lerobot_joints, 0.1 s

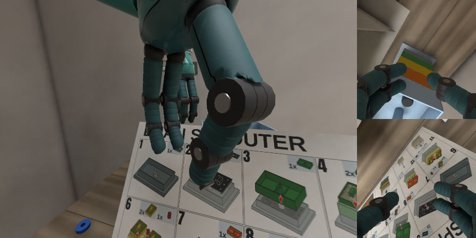R joints 109 38 -69 119 -77 91 -105, 302 7 267, 0 -1 -100, 86 51 -1, 42, tips 0 -30 145, 12 29 146, -12 29 146. L joints 117 37 -92 77 -65 78 78, 512 5 260, -1 -8 -100, 95 31 -4, 24, tips 0 21 145, 12 -20 147, -12 -20 147. Torso joints 469. Base. Camera 201 5 313, 98 5 -20, 5 -100 0
{"right_j1.pos": 108.5, "right_j2.pos": 37.5, "right_j3.pos": -69.2, "right_j4.pos": 119.3, "right_j5.pos": -76.6, "right_j6.pos": 90.8, "right_j7.pos": -104.9, "right_grip.pos": 34, "right_thumb_x.pos": 0.0, "right_thumb_y.pos": -30.4, "right_thumb_z.pos": 145.3, "right_index_x.pos": 11.5, "right_index_y.pos": 29.2, "right_index_z.pos": 146.4, "right_middle_x.pos": -11.5, "right_middle_y.pos": 29.1, "right_middle_z.pos": 146.5, "left_j1.pos": 117.1, "left_j2.pos": 36.6, "left_j3.pos": -92.3, "left_j4.pos": 76.8, "left_j5.pos": -65.2, "left_j6.pos": 78.0, "left_j7.pos": 78.5, "left_grip.pos": 19, "left_thumb_x.pos": 0.0, "left_thumb_y.pos": 21.2, "left_thumb_z.pos": 145.4, "left_index_x.pos": 11.5, "left_index_y.pos": -20.0, "left_index_z.pos": 146.5, "left_middle_x.pos": -11.5, "left_middle_y.pos": -20.3, "left_middle_z.pos": 146.9, "t1.pos": 468.7, "forward.pos": 0.0, "left.pos": 0.0, "turn_left.pos": 0.0}

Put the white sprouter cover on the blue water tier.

{"right_j1.pos": 108.0, "right_j2.pos": 29.3, "right_j3.pos": -72.4, "right_j4.pos": 115.4, "right_j5.pos": -81.0, "right_j6.pos": 88.2, "right_j7.pos": -99.5, "right_grip.pos": 34, "right_thumb_x.pos": 0.0, "right_thumb_y.pos": -30.5, "right_thumb_z.pos": 145.2, "right_index_x.pos": 11.5, "right_index_y.pos": 29.3, "right_index_z.pos": 146.4, "right_middle_x.pos": -11.5, "right_middle_y.pos": 29.3, "right_middle_z.pos": 146.4, "left_j1.pos": 115.5, "left_j2.pos": 44.5, "left_j3.pos": -93.5, "left_j4.pos": 85.5, "left_j5.pos": -67.2, "left_j6.pos": 76.6, "left_j7.pos": 78.6, "left_grip.pos": 19, "left_thumb_x.pos": 0.0, "left_thumb_y.pos": 21.0, "left_thumb_z.pos": 145.7, "left_index_x.pos": 11.5, "left_index_y.pos": -19.4, "left_index_z.pos": 146.6, "left_middle_x.pos": -11.5, "left_middle_y.pos": -20.2, "left_middle_z.pos": 146.9, "t1.pos": 468.6, "forward.pos": -0.1, "left.pos": 0.0, "turn_left.pos": 0.0}
